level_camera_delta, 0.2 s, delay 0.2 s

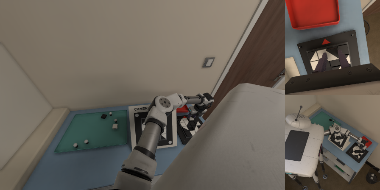R 393 597 506, -2 98 21, 99 0 12, 35. Base. Head -40 37. Camera 663, 0 60 80, 100 0 0

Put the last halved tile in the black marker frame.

R499516501500500500466
